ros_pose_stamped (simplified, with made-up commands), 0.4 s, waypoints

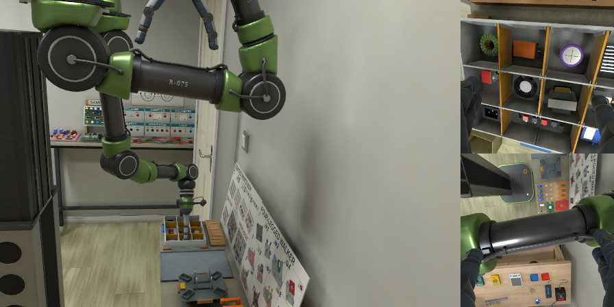R 274 -202 1619, 0 0 -100, 100 0 0, 126, tips 0 -75 146, 12 74 147, -12 74 147. L 362 432 848, 0 21 -98, 0 -98 -21, 126, tips 0 75 146, 12 -74 146, -12 -74 147. Base. Camera 235 -981 1625, 20 93 -30, 98 -18 8
right_pose: {position: {x: 0.2737, y: -0.2022, z: 1.6187}, orientation: {x: -0.707, y: -0.707, z: 0.001, w: 0.000}}
right_gripper: {position: 0.1261}
right_thumb: {thumb_x: 0.0000, thumb_y: -0.0748, thumb_z: 0.1456}
right_index: {index_x: 0.0115, index_y: 0.0736, index_z: 0.1467}
right_middle: {middle_x: -0.0115, middle_y: 0.0736, middle_z: 0.1467}
left_pose: {position: {x: 0.3625, y: 0.4319, z: 0.8478}, orientation: {x: -0.994, y: 0.000, z: 0.000, w: 0.107}}
left_gripper: {position: 0.1261}
left_thumb: {thumb_x: 0.0000, thumb_y: 0.0750, thumb_z: 0.1455}
left_index: {index_x: 0.0115, index_y: -0.0739, index_z: 0.1465}
left_middle: {middle_x: -0.0115, middle_y: -0.0740, middle_z: 0.1466}
base: {forward: 0.0000, left: 0.0000, turn_left: 0.000}

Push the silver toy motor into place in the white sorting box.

right_pose: {position: {x: 0.2739, y: -0.2023, z: 1.6188}, orientation: {x: -0.707, y: -0.707, z: 0.000, w: 0.000}}
left_pose: {position: {x: 0.3605, y: 0.4275, z: 0.8462}, orientation: {x: -0.994, y: 0.000, z: -0.001, w: 0.112}}
left_thumb: {thumb_x: 0.0000, thumb_y: 0.0749, thumb_z: 0.1456}
left_index: {index_x: 0.0115, index_y: -0.0738, index_z: 0.1466}
left_middle: {middle_x: -0.0115, middle_y: -0.0739, middle_z: 0.1467}
base: {forward: 0.0002, left: -0.0004, turn_left: 0.000}
